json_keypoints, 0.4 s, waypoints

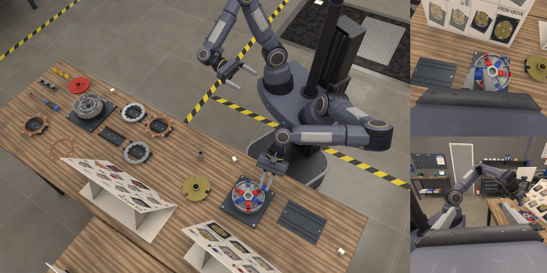R 344 -58 283, -31 95 -7, 94 32 9, 110. L 534 331 145, 56 33 -76, 51 -86 0, 17. Base. Camera 946 697 1329, -24 -49 -84, -84 53 -7
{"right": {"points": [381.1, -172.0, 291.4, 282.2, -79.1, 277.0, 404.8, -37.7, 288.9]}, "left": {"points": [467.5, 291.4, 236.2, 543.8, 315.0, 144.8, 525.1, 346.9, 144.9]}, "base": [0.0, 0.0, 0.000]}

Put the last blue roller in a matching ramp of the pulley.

{"right": {"points": [381.4, -172.2, 291.5, 282.5, -79.3, 276.9, 405.0, -37.8, 289.1]}, "left": {"points": [504.2, 217.7, 205.1, 570.5, 267.8, 117.1, 546.7, 289.3, 117.2]}, "base": [-0.4, 0.1, 0.000]}
